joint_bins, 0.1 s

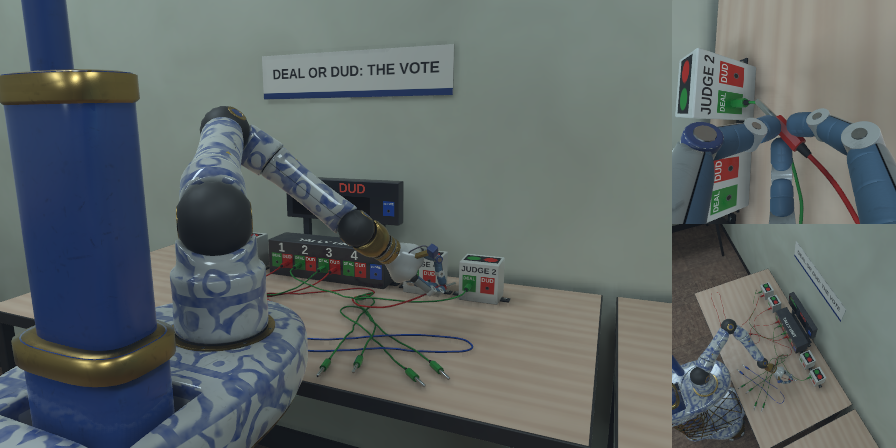R joints -39 67 -56 119 -11 -23 -106, 592 -185 82, 59 -53 -61, -47 39 -79, 9, tips 0 -12 144, 12 5 144, -13 5 144. Torso joints 505. Base. Camera -571 -509 489, 88 43 -21, 44 -90 -2

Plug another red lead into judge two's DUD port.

155 123 133 116 92 109 123 0 128 128 128 128 128 128 128 128 128 128 128 128 128
